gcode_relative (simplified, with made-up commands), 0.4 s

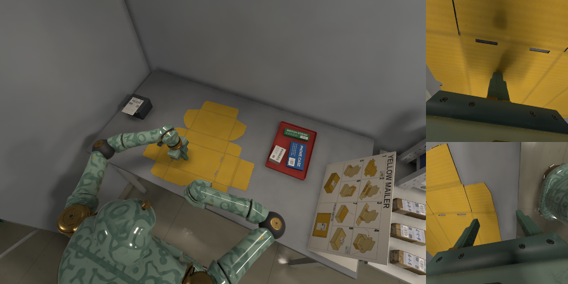R 453 -93 54, 25 0 -97, -96 -15 -25, 80. L 597 99 17, 3 -26 -97, 100 0 3, 0. Base. Camera 213 -282 1029, 45 25 -86, 43 -90 -4

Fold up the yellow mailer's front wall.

T1 G91 G1 X-26.3 Y50.1 Z-7.1 A1.8 B-3.9 C-6.1 S80.2
T2 G91 G1 X-40.7 Y-29.0 Z-0.5
